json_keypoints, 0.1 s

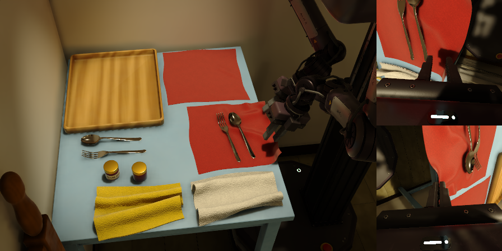R 171 -83 22, 64 0 -77, 77 0 64, 2. L 197 58 53, 39 0 -92, -92 -3 -39, 26. Base. Camera 546 841 1039, -8 -65 -75, -99 12 0
{"right": {"points": [93.8, -83.2, 113.7, 162.5, -82.9, 14.7, 179.2, -83.0, 28.7]}, "left": {"points": [150.3, 57.2, 163.4, 175.7, 57.0, 43.9, 217.9, 58.3, 61.7]}, "base": [0.0, 0.0, 0.000]}

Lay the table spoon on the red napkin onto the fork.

{"right": {"points": [93.7, -83.3, 113.5, 162.0, -83.0, 14.1, 180.0, -83.1, 29.2]}, "left": {"points": [194.8, 40.2, 175.6, 204.0, 39.3, 53.8, 248.2, 42.2, 65.7]}, "base": [-0.2, 0.0, 0.000]}
